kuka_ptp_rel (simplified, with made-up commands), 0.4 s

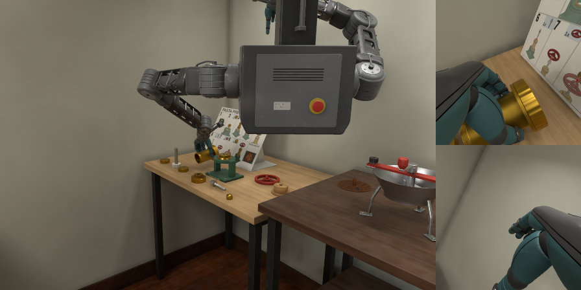R joints 125 16 -75 94 57 -102 80, 517 14 694, 52 1 -85, 84 -19 51, 96, tips 15 -12 123, 21 106 124, 4 106 125, -13 107 122. L joints 87 54 -123 98 -152 43 -55, 599 293 70, 20 -30 -93, -83 -55 0, 50, tips 16 -15 125, 20 -81 125, 3 -80 126, -13 -80 122. Torso joints 407. Base. Camera -1128 220 564, 97 1 -25, 1 -100 0

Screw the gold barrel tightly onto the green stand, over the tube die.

L: PTP_REL {A1 0.70, A2 -3.07, A3 4.23, A4 -0.80, A5 15.10, A6 13.78, A7 6.58}
L: GRIP(35.4)
L: SET_thumb({thumb_x -1.2, thumb_y 0.0, thumb_z 0.0})
